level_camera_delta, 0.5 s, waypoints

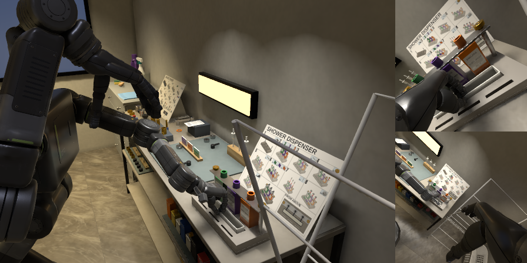R -151 188 558, 0 100 0, 84 0 55, 96, tips 15 -12 123, 21 106 124, 4 106 125, -13 107 122, -28 104 102. L 66 678 900, 15 98 10, -87 18 -45, 0, tips 15 -39 124, 24 -52 125, 6 -52 126, -10 -43 56, -22 -42 50. Base. Camera 736, -1 37 93, 100 2 0

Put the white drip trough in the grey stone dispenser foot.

R499500500500500500500t500500500 L500504500500500500500t501487495i498507497m500507496r500501500l501501500 B500500500
